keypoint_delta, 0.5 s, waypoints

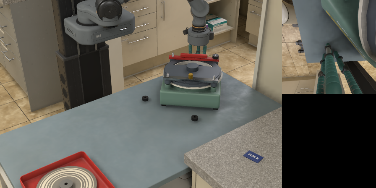R 239 975 1789, -1 100 0, -21 0 -98, 37. Base. Camera 993, -2 53 85, 100 3 0

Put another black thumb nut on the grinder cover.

R500500500497500485503500515
